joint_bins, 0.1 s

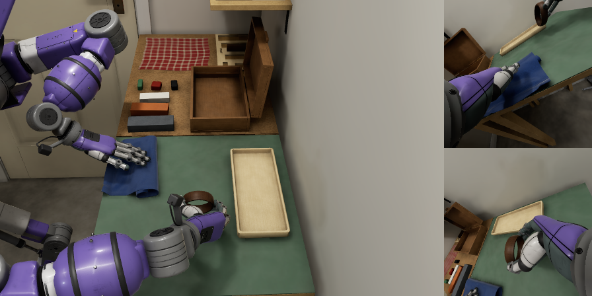R joints 119 54 -83 72 -44 57 -150, 630 -181 937, -26 89 -38, 93 12 -36, 65, tips 15 10 124, 20 89 126, 4 91 125, -13 85 122. L joints 141 18 -108 143 56 -98 134, 390 11 846, 11 -3 -99, -99 -12 -11, 29, tips 56 -104 74, 27 -143 97, 5 -153 102, -18 -145 98. Torso joints 282. Base. Camera 649 -789 1634, 4 75 -66, 100 -4 2

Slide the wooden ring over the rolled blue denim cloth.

128 128 128 128 128 128 128 133 128 128 128 128 128 128 128 128 128 128 128 128 131 128 133 129 136 127 127 76 128 128 128 128 128 128 128 128 128 128 128 128 128 128 128 128
